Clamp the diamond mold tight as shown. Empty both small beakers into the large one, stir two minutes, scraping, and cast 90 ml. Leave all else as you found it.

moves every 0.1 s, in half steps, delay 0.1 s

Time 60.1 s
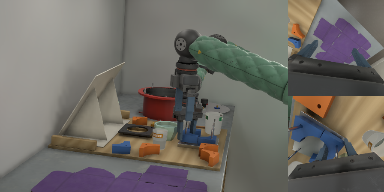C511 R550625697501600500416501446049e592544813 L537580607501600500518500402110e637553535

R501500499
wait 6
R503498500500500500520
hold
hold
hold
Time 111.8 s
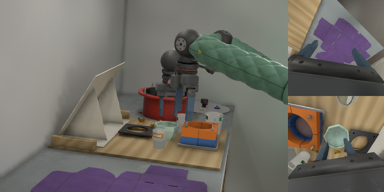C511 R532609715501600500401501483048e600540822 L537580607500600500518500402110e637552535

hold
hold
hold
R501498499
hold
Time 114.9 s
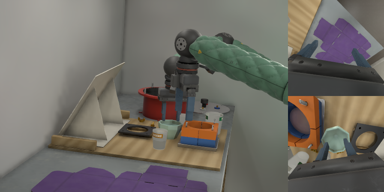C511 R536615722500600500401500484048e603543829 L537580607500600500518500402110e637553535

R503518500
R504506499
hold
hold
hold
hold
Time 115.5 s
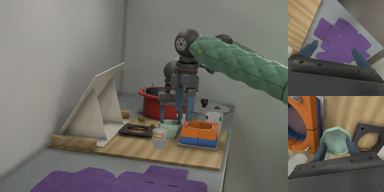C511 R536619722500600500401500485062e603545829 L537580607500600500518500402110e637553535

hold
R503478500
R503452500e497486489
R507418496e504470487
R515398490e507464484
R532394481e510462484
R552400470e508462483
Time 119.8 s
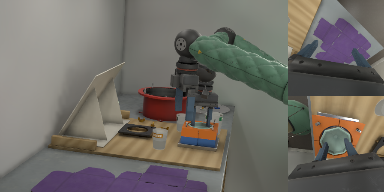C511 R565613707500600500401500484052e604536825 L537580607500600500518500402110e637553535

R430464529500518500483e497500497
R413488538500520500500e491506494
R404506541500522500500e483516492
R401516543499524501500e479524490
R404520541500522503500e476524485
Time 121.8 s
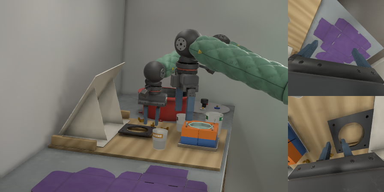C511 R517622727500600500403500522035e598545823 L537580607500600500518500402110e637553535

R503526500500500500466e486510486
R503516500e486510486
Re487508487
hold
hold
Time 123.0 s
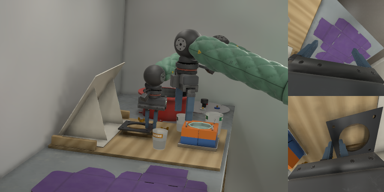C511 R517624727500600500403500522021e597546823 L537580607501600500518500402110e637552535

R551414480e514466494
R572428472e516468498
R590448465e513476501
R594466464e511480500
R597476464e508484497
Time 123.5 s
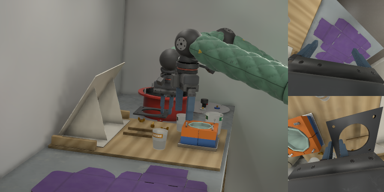C511 R533607720499600500403499522021e603537825 L537579607500600500518500402110e637552535

R601476459e508482497
R600478461e506482494
R603478461e506480491
R603478461e506478489
R600478461e503478486
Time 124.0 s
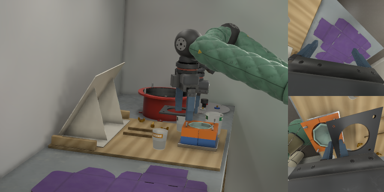C511 R559602711499600500403499522021e608531826 L537580607500600500518500402110e637553535

R592484464e500480483
R583490470e497484483
R556512480e490496485
R528530488e483506486
R510532496
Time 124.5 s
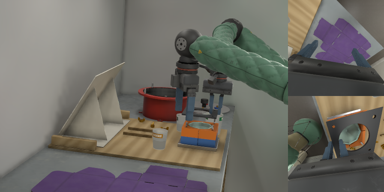C511 R578601703499600500402499522021e610525824 L537580607500600500518500402110e637553536

R503520500
hold
hold
R503496500
hold
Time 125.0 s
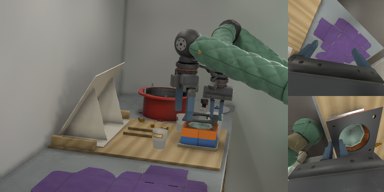C511 R578605703500600500403500522021e609527823 L537580607500600500518500402110e637553535

hold
hold
R501498501
hold
hold
R501496501
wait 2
R503502500499500501500
R504506501
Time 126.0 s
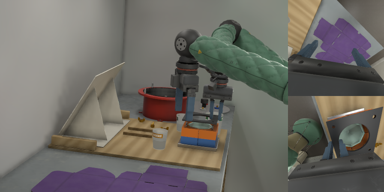C511 R578605703500600500403500522021e609527824 L537580607500600500518500402110e637553535

R504512501500500503500
R503514500
R503514500
R503514500
R503514500
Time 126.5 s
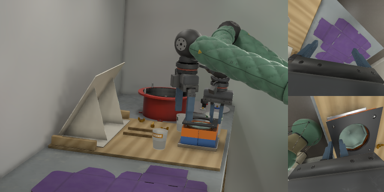C511 R578609703499600500403499522021e608528824 L537580607500600500518500402110e637553535

R503512500
R503506500
hold
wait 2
R503498500500500500510
hold
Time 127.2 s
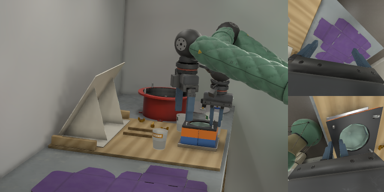C511 R578612703499600500403499522021e607530824 L537580607500600500518500402110e637553535

hold
hold
hold
hold
R501486501500498500500e497496494
R500468503e503492497
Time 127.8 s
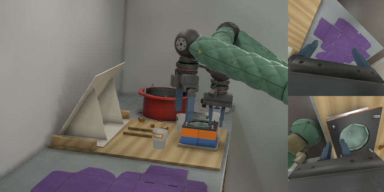C511 R579612703499600500402499522031e607530824 L537580607500600500518500402110e637553535

R497456514500488500500e509498508
R490456530500472500500
R482464550500456500500
R477482564500444500500
R475500571501438499500e513552552
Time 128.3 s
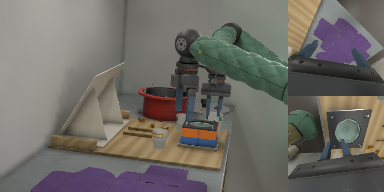C511 R576603710499600499400499499031e611531830 L537580607500600500518500402110e637553535

R474510575501434499500e515552551
R474518575501432499500e516554549
R475522571500434500500e515556545
R478526565501440501500e513552538
R481530557501448501500e510544530
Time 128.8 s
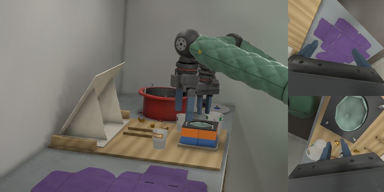C511 R569607729500600499417500444031e617544845 L537580607500600500518500402110e637553535

R483538545501456499500
R488548535501464499500
R492552526501474501500
R497546514
R501528504500496500500
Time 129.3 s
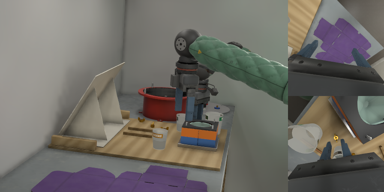C511 R565619739500600500439500421031e621555852 L537580607500600500518500402110e637553535

R501510499
R503500497
hold
hold
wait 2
R503496497
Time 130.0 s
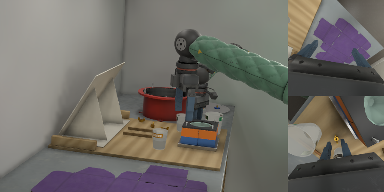C511 R565622740501600500440500420031e621557853 L537580607500600500518500402110e637553535

hold
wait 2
R503514497e489496489
R503530497e486504489
R501538499501500501500
R501534499500500503469
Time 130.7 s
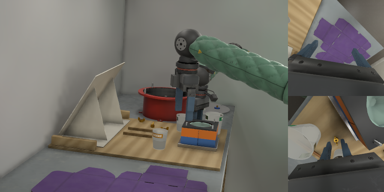C511 R565625739501600500440500420031e620557852 L537580607500600500518500402110e637553535

R501520499
R504506499
hold
R501498499
hold
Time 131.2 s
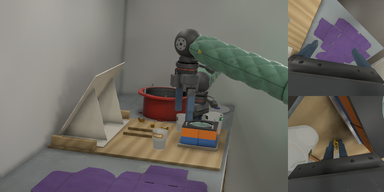C511 R565631739499600500440500420016e619559852 L537580607500600500518500402110e637553535

hold
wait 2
R503480497
R504458496
R507430490e496474487
R514412480e494460480
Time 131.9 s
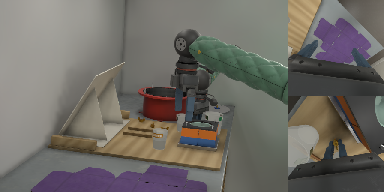C511 R565627739499600500440499420016e620558852 L537580607501600500518500402110e637553536

R528408460e486452469
R539420443e476454459
R547436426e467450448
R549452422500500497500e464450442
R549464425
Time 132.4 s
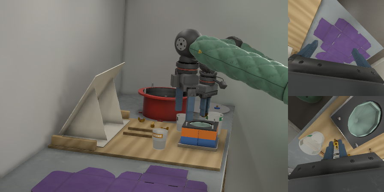C511 R572607728499600500440499420016e618547846 L537580607500600500519500402110e637553535

R540474439
R528490463
R513506484
R503512497
R501510499
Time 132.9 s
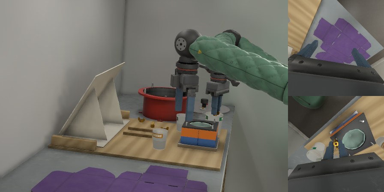C511 R580603715500600500439500420016e612540837 L537580607500600500518500402110e637553536

R503504500
R503500500
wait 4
R503498500
hold
R501498501
hold
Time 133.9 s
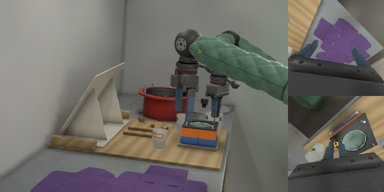C511 R580605715500600500440500420016e612540837 L537580607500600500518500402110e637553535

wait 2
R503498500
R503502500
R503504500499500501500
R503506500
R503506500
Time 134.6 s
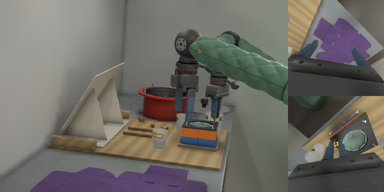C511 R580606716500600499440499420016e612541837 L537580607500600500518500402110e637553535

R501508499
R501508499e491500492
R501508499
R503506500
R503508500
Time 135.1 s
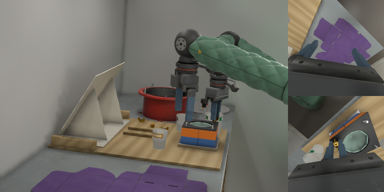C511 R580609716500600499440499420016e612541837 L537580607500600500518500402110e637553535

R503506500
hold
R503498500
hold
hold
hold
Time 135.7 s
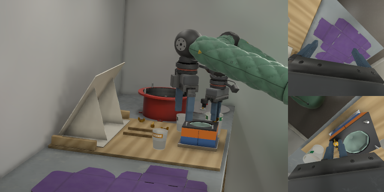C511 R580609716500600499440499420016e612542838 L537580607501600500518500402110e637553535

hold
hold
R503498500501540499500
R503498500501578499500e497482486
R503498500501598499500
R504498499501590499516e500476486
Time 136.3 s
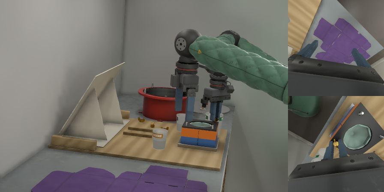C511 R580609716500600499416500445016e612540837 L537580607500600500518500402110e637553535

R503498500500560500500
R504498499501524501500
hold
R501496499501500499500
R500490500
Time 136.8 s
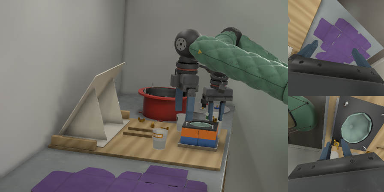C511 R580609715500600500402500478032e613536836 L537580607500600500518500402110e637553535

R503484500
R508486500
R513492504500498500500
R509496520500490500500
R505498535499480501500
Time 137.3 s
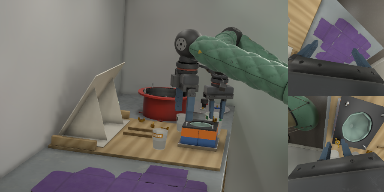C511 R581607716501600500403501477032e614536836 L537580607500600500518500402110e637552535

R510498538499474501500
R519498530500472500500e513518521
R528498514501474499500
R534498500501474499500
R532496484500472500500
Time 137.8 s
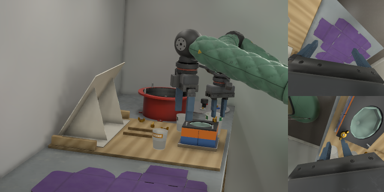C511 R585608723500600500410500456033e619541844 L537580607500600500519500402110e637553535

R527496473500472500500
R517498466500472500500
R507498465500474500500e469488464
R491498472500474500500e471492466
R480496480500474500500e474500475
